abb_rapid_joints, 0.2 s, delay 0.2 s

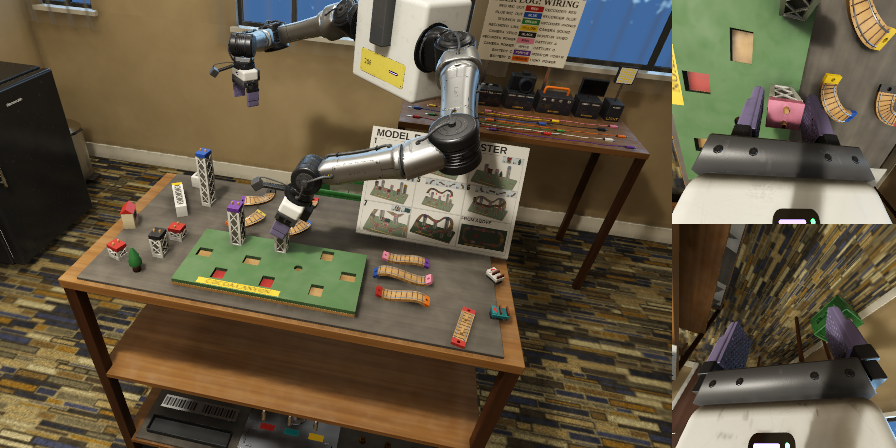R joints 34 66 -39 127 73 -100 50, 385 -340 208, 0 0 -100, 0 -100 0, 94. L joints 73 50 -97 94 76 -47 3, 568 247 104, 27 -29 -92, -71 -70 1, 46. Torso joints 422. Base. Camera 1006 1066 782, -48 -65 -58, -83 56 6
T_ROB_R: MoveAbsJ [34.3,65.8,-38.9,127.2,72.9,-100.2,50.2], vmax, fine, tool0;
T_ROB_R: g_MoveTo 94.0;
T_ROB_L: MoveAbsJ [72.8,49.9,-97.3,94.3,76.0,-47.3,2.7], vmax, fine, tool0;
T_ROB_L: g_MoveTo 46.2;
Set_torso [421.5];
Set_base [0.0,0.0,0.0];

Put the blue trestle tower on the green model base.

T_ROB_R: MoveAbsJ [34.4,65.9,-38.8,127.3,73.0,-100.3,50.2], vmax, fine, tool0;
T_ROB_L: MoveAbsJ [79.3,52.4,-96.6,99.4,79.8,-52.9,3.8], vmax, fine, tool0;
Set_torso [420.4];
